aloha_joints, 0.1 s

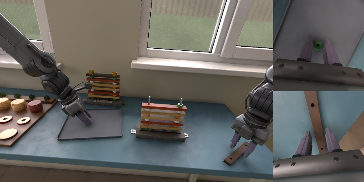R joints 54 56 -124 111 -30 -38 5, 199 -285 28, 0 0 -100, -82 -57 0, 36. L joints 40 66 -103 95 -13 -3 -140, 309 320 22, 19 -40 -90, -91 -42 0, 30. Torso joints 557. Base. Camera -188 110 429, 89 0 -45, 4 -100 6
[0.692, 1.149, -1.793, 1.649, -0.221, -0.045, -2.451, 0.31, 0.945, 0.969, -2.170, 1.939, -0.527, -0.667, 0.088, 0.38, 0.557, 0.000, 0.000, 0.000]

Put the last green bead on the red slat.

[0.692, 1.150, -1.793, 1.648, -0.221, -0.042, -2.452, 0.00, 0.945, 0.969, -2.170, 1.939, -0.527, -0.667, 0.088, 0.38, 0.557, 0.000, 0.000, 0.000]
